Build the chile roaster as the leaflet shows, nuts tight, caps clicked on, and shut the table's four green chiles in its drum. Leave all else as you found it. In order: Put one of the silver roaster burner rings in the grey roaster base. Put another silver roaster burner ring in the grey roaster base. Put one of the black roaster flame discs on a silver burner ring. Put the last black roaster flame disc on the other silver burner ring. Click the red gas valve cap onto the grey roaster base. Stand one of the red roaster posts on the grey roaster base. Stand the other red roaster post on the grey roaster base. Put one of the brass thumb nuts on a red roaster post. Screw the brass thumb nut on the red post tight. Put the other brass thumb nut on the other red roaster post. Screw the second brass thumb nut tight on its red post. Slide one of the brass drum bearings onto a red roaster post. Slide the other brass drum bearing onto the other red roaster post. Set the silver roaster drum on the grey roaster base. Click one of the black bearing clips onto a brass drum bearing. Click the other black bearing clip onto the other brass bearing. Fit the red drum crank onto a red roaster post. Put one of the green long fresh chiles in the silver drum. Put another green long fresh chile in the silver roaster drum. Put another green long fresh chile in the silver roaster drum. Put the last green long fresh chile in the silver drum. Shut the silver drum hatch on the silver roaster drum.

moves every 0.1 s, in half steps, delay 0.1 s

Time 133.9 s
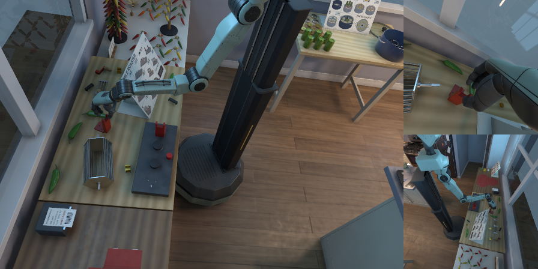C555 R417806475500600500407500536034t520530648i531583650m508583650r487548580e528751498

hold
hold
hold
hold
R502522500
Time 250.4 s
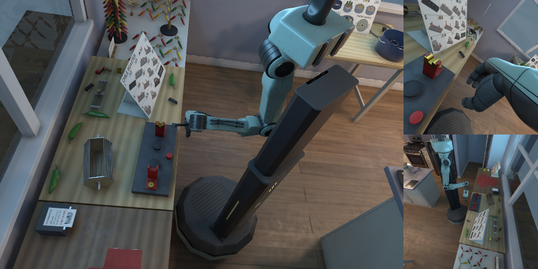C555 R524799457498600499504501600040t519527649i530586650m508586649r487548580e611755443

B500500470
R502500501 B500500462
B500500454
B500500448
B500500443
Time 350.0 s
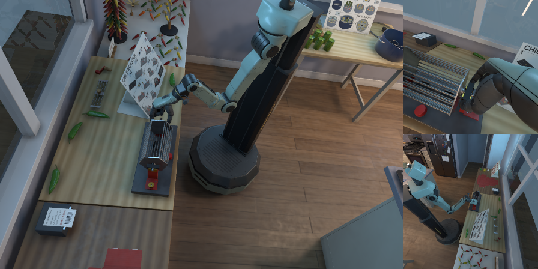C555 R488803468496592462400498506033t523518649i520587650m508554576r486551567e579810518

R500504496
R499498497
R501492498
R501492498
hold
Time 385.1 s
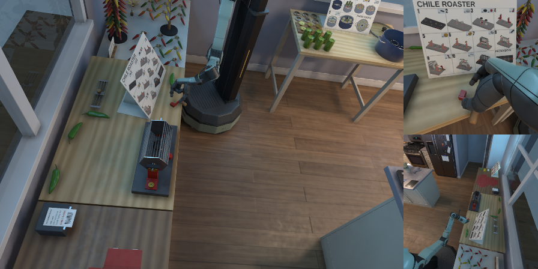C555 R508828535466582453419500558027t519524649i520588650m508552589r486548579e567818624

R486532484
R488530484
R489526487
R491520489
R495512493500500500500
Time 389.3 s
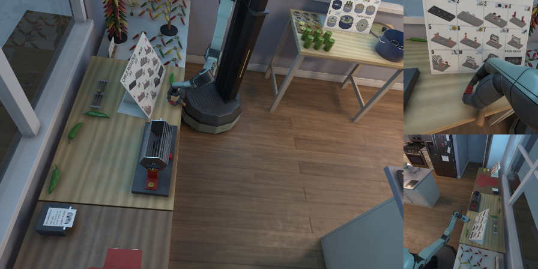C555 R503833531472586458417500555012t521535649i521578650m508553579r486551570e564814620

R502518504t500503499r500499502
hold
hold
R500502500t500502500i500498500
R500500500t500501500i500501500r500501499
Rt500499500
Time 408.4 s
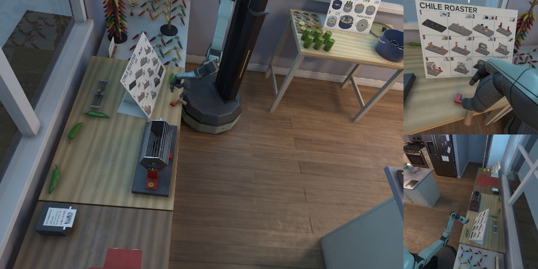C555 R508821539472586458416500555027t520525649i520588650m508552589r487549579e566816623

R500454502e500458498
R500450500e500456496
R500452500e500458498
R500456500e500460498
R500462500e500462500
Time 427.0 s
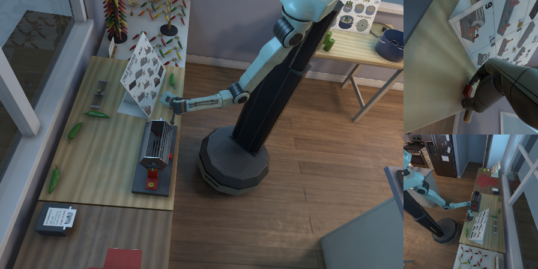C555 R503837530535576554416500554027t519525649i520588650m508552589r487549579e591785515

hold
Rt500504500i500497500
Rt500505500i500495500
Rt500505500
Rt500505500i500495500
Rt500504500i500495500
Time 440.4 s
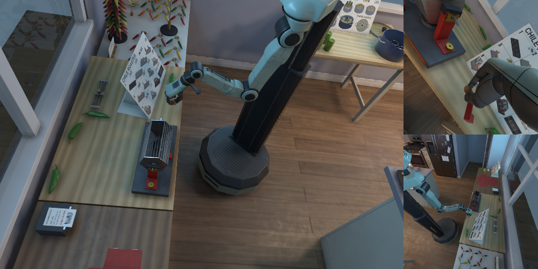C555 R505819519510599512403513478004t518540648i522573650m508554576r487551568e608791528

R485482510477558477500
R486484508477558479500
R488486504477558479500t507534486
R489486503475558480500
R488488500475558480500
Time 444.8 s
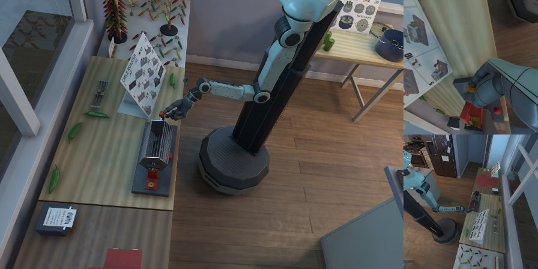C555 R494818494416508447510599499004t522540648i523573650m508554576r487552568e626793529

R502508489500500512500
R501502494500500504500
R499500497
R499500497
R500500496
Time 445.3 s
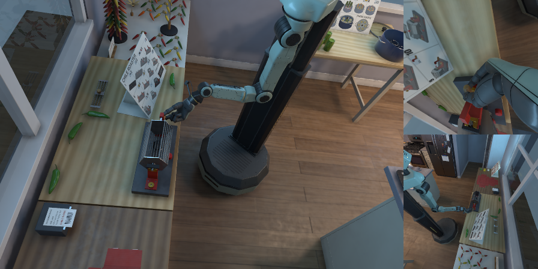C555 R494820492415503448503600500004t522540648i523573650m508554576r487552568e629793529

R499498495
hold
R501500498t504534486
R502500497
hold
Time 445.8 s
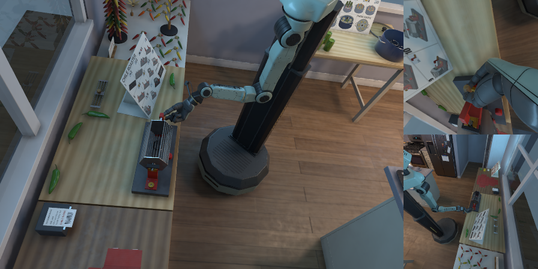C555 R494820491415503448503600500005t523540649i523573650m508554576r487552568e629793529

R499500497
R499500497
hold
hold
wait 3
R500498507t502533486
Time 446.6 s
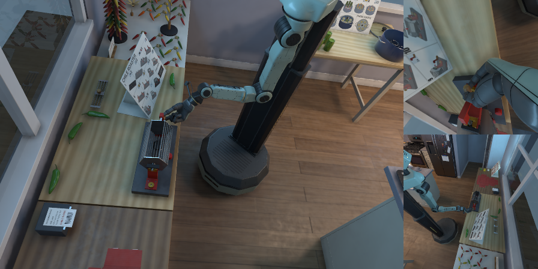C555 R494820490415503448503600500004t523540649i523573650m508554576r487552568e629793529

R501498514
R500500512
R499500506500502500500
hold
hold
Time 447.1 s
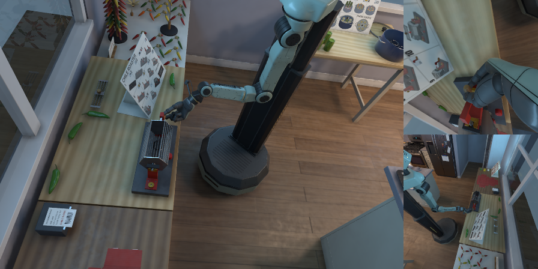C555 R494819493415503448503600500004t522540649i523573650m508554576r487552568e629793529

hold
R502500501
hold
R500500500
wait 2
R501500498
R500502496501500503500
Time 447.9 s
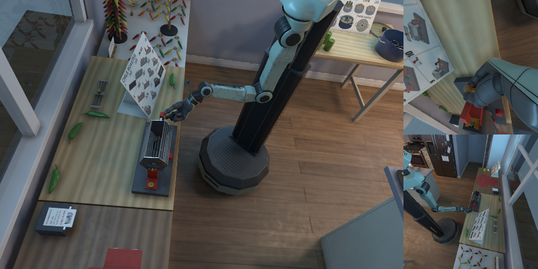C555 R494820493415503448503600500004t521540649i523573650m508554576r487552568e629793529

R500502496
hold
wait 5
R501498498
R500498496
hold
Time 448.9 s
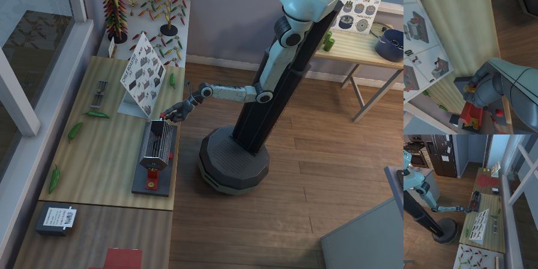C555 R494820492415502448502600500004t521540649i523573650m508554576r487552568e629792529

R500500496
R500498496
R499498497t502533486i505466484
R499498497
hold
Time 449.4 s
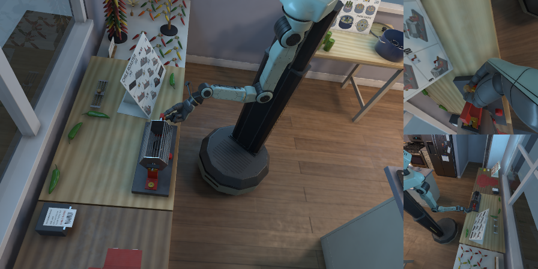C555 R494820491415502448502600500004t521540648i522573650m508554576r487552568e629793529

R500498496
R500500496
R499498495
hold
hold
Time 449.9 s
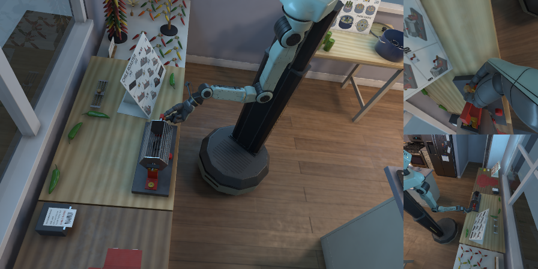C555 R494820490415502448502600500004t520540648i521573650m508554576r487552568e629792529

hold
hold
hold
hold
hold
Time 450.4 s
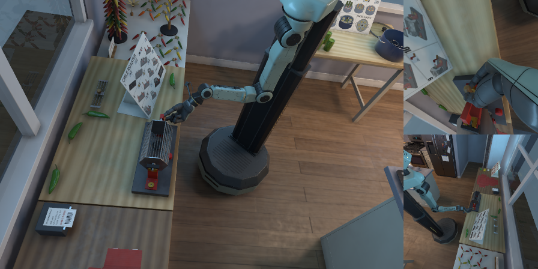C555 R494820490415502448502600500004t520540648i521573650m508554576r487552568e629793529

R499500495499500502500
R497500486500500504500
R497502482501500505500
R497502482501500505500
R498502485500500504500
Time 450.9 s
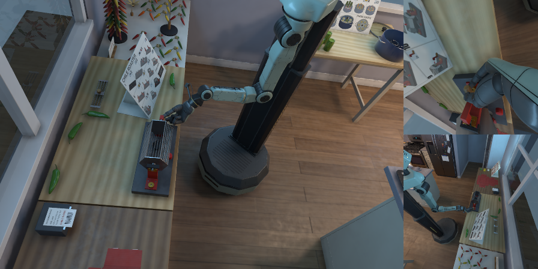C555 R493820488414500448500600500004t520540648i521573650m508554576r487552568e629793529

R496500484500500504500t501533486
R496498484500498504500
hold
hold
hold
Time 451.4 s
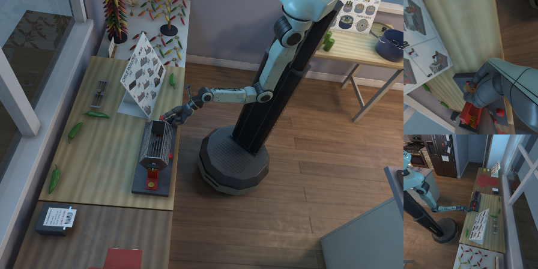C555 R493820487414497449496600501004t521541648i521573650m508554576r487552568e629793530

Rt502534486i506467485
hold
hold
hold
R497498486
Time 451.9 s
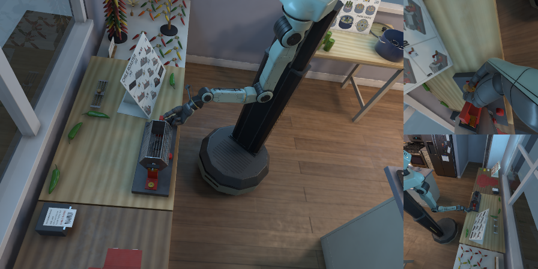C555 R493820486414497448496600500004t523541649i523573650m508554576r487552568e629792530

hold
hold
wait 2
R495498481501500503500
R496500476500500504500
R493500473499498506500
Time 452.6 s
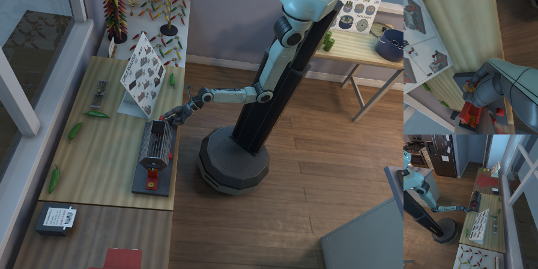C555 R493820486414496449495600501004t524541648i523574650m508554576r487552568e629793530

R493500477501498505500
R495498478
hold
hold
hold
hold
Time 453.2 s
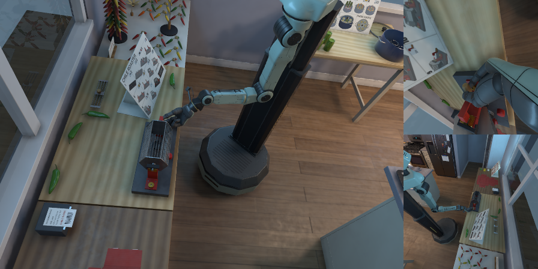C555 R492821485414494449492600501004t525541648i523574650m508554576r487552568e629792530

hold
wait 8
R493498473498498503500
R493498465499498506500
R491498464
hold
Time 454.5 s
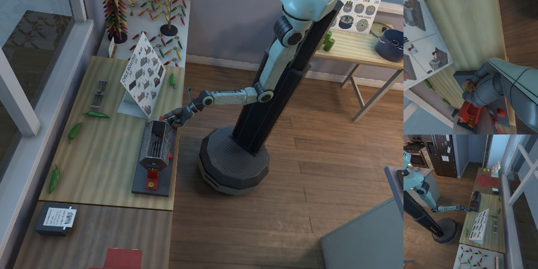C555 R492820484414492449490599501004t525541649i523573650m508554576r487552568e630792530

hold
hold
hold
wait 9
R495502485498500499500t499526490i502475489
R497500493500500500500t499509497i500491497
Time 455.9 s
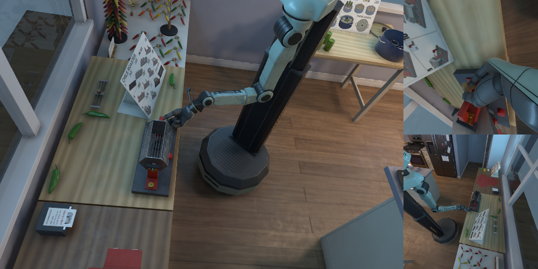C555 R492820483414492449489599502004t524540649i524573650m508554576r487552568e629792530

R499500495t501500500i501500500
R500500496t501500500i501501500
R499498497498500499500t501500500i501501500
R498500499t500500499i500501500
Rt500498500i500503500
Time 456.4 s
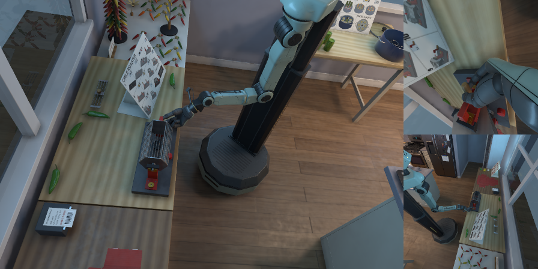C555 R492820483414492449490599503008t525538649i523574650m508554576r487552568e629793530

Rt498493500i499508500m500499504r500499503
R498500499t496490500i497512500m500500507r500499506
Rt496494500i497513500m500500507r500499506
Ri496513501m500500507r500499506
Rt498501500i495513501m500500503r500498505
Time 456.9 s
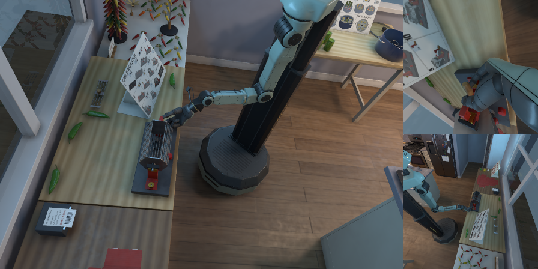C555 R492819483414492450489599502018t521529649i522578649m508554582r487551573e629792530

R502508497i495514501m500500503r500498505
R501508494i495514501m500500502
Ri496515502m500500502
Ri496516502m500500502
Ri495516502
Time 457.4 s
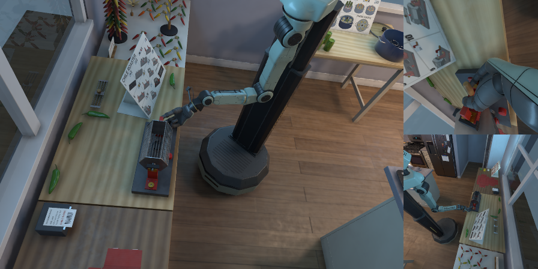C555 R492818484414492450489599503018t519530649i520580649m508553587r487548579e629792530

Ri495516501m500499502
R504512493t500499500i495517501
R516514500t500496500i495522500
R535516512t500492500i495527500
R540516522505492491500i495527499
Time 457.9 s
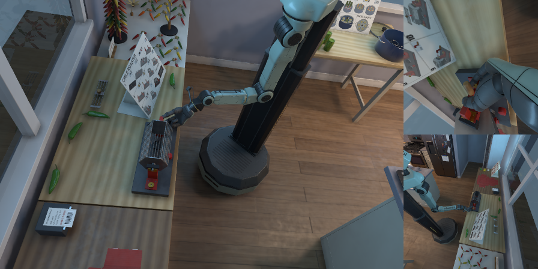C555 R492818484414491450489599503020t519529649i520583650m508552590r487548579e630792530

R536514529512480484500i495526499
R519510535515472479500i497515498
R505508538518466478500i498508499
R499506544522462479500i499505499
R492498551526458481500i501490501
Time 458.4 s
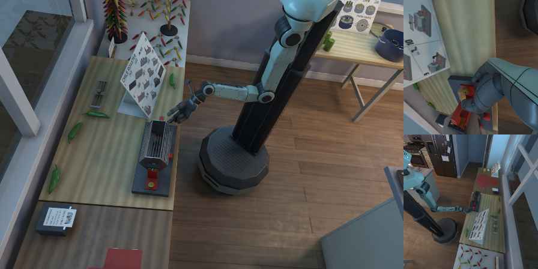C555 R500821492425509434500599513039t519522649i517607649m508552590r487548579e631793529

R490498562529454480500i502485501
R486500569532450482500i502487501
R483502574534448483500i501493500
R485502575534446486500
R487502572536446487500
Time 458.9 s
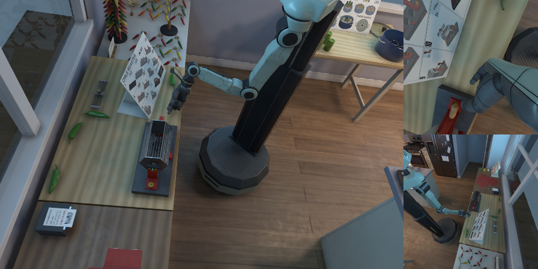C555 R499822508463539416505591541032t519522649i519592650m508552590r487548579e606790532

R489502568537446490500
R491502565537444492500
R493502561538444495500
R494502560537444497500
R496500556536444499500
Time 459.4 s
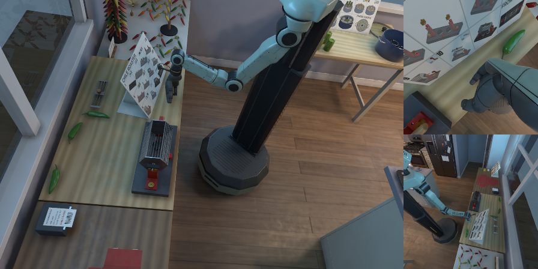C555 R498824527508568427483573566031t519522649i519591650m508552590r487548579e585783536

R497498555537444501500
R500496554536444503500
R503494553535444505500
R503494553536444506500
R504494551535444507500
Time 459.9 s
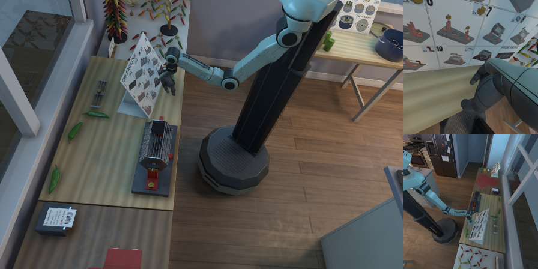C555 R498824544537586465445550567031t519522649i519591650m508552590r487548579e580781535

R505492553534444509500
R509490555533446511500
R509490555532446513500
R510494553531444514500
R510498548529444518500
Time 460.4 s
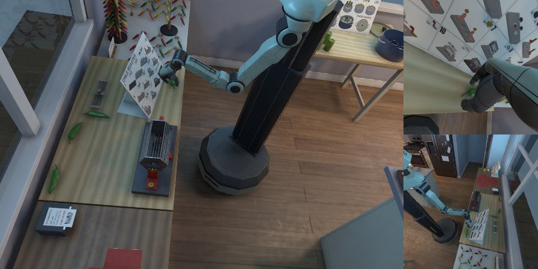C555 R499822560534593514412525541031t519522649i519591650m508552590r487548579e590785534

R511504544528446519500
R511510532525452520500
R509516520520460517500
R506516509515470514500
R503512502508482510500
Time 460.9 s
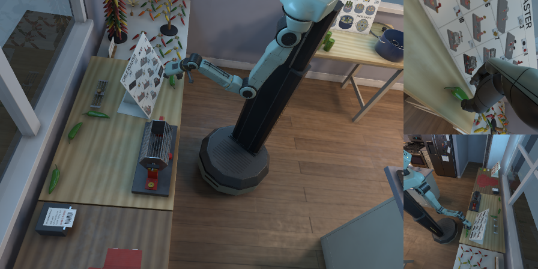C555 R500823572504589546400505499031t519522649i519591650m508552590r487548579e610791533

R502508501504490505500
R500504500
hold
hold
hold
hold
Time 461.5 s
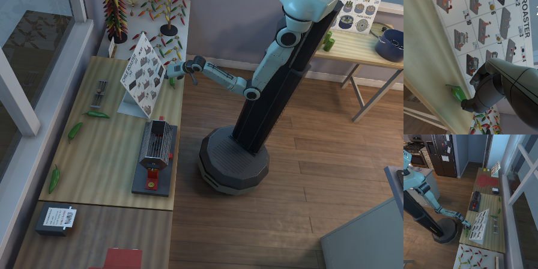C555 R500825572495586550401500489031t519522649i519591650m508552590r487548579e615792532

hold
R502518501500502500500
R502534501
R502538501499502502500
R500536500
R500532500
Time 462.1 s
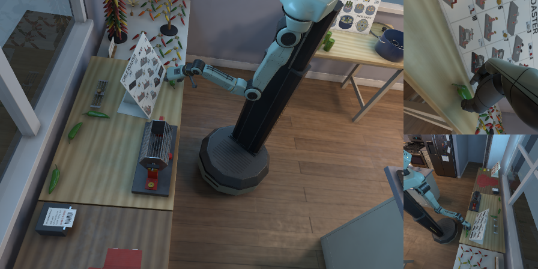C555 R501832573495587549400500491031t519522649i519591650m508552590r487548579e616792532

R500526500
R500516500
hold
hold
Rt501502500i501496500
Rt501504500i501494500
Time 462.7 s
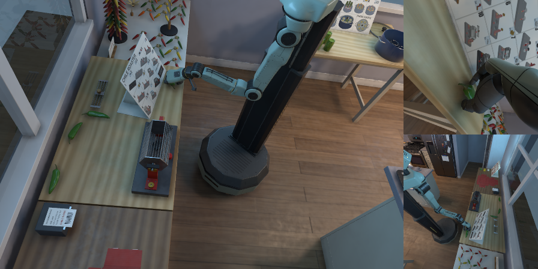C555 R501836573495587550400500491031t519522649i519591650m508552590r487548579e616792531

hold
Rt501505500i500495500
Rt501504500i500495500
Rt500505500i500494500
Rt501505500i501494500
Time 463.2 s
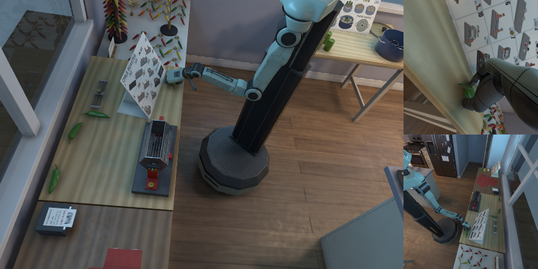C555 R501836573495587550400500491023t519526649i520584650m508552590r487548579e617792531

Rt501505500i501494500
Rt501505500i501493500
Rt501505500i501493500
Rt501504499i501494498
Rt501511497i502487496m500500497r500500497
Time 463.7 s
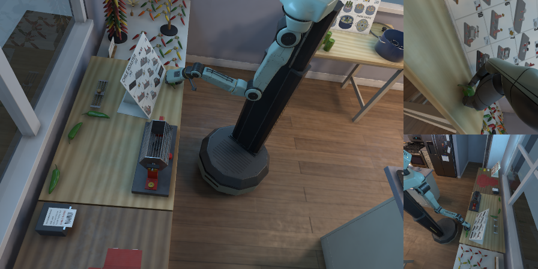C555 R501836573495587550400499491016t519531649i520580651m508552590r487548579e617792531

Rt502519495i503480494m500499496r500500496
Rt502521494i503480494
R501490498t502521494i503480494m500500496r500500497
R501470498i503480494m500500496r500500497
R499446495496502500500t501514497i502486496m500500496r500500497
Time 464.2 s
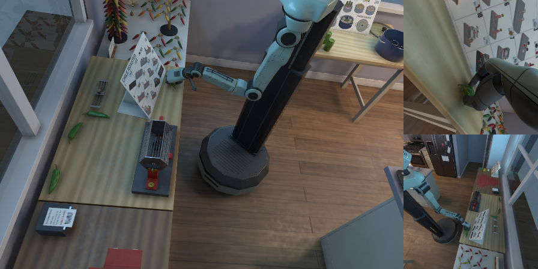C555 R501835573495587550400500491013t519533648i521577650m508552584r487548575e617792531

R497428482486504496500t500508498i501491498m500500496r500501497
R493416458479504496500t501510498i502490498m500500496r500501497
R489414430476504497500t501512497i502488497m500500496r500501497
R487418410474504496500t501515497i502485496m500501497r500501497
R486424400475504494500t501517496i502483495m500501498
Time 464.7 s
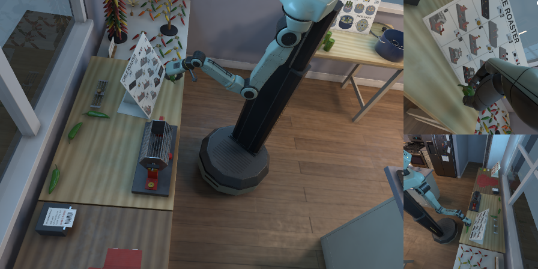C555 R499815560498594535400500494014t519532648i521578650m508552578r487550570e610791532

R486430396477504495500t502519495i503481494m500502498r500501498
R485434395476504497500t502520494i503480493r499502499
R486436393473504498500
R486438393472504497500i503480494
R487438391472504497500
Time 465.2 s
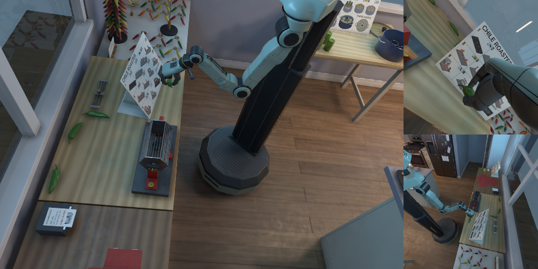C555 R496798534501599516400501497014t520533648i521577650m508554576r486552567e597788529

R487438391472504497500
R487440394472504497500
R488440392472504497500
R487442391471504498500
R487444391471504498500
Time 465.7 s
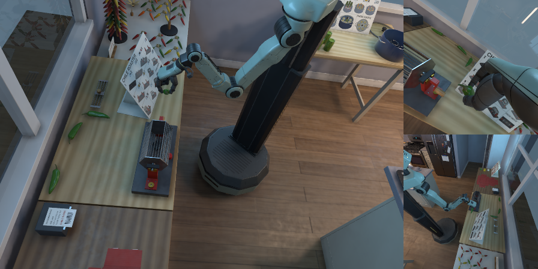C555 R492782503503599490400503501014t520533648i521577650m508554576r486552567e583782523

R488446389471504498500
R488448389471504498500
R488452389473502498500
R487454387475502499500
R488460385474504501500
